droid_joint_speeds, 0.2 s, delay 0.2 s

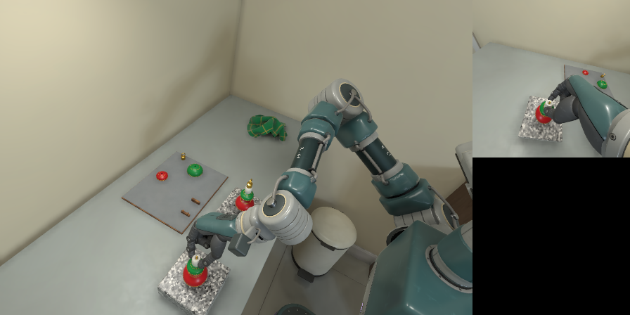R joints 119 8 -98 115 70 -72 128, 432 195 918, 5 40 -92, 100 -10 1, 4, tips 15 35 124, 16 63 125, 6 45 63, -10 43 56, -22 42 51. Torso joints 500. Camera 286 387 1429, 35 -66 -67, -81 -57 14

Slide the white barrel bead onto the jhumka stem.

[0.00, 0.00, 0.00, 0.00, 0.00, 0.00, 0.00, 0.90, -0.002, -0.009, 0.001, -0.001, 0.010, 0.000, 0.000, 0.000, 0.000, 0.000, 0.000, 0.000, 0.000, 0.000, 0.000, 0.000]
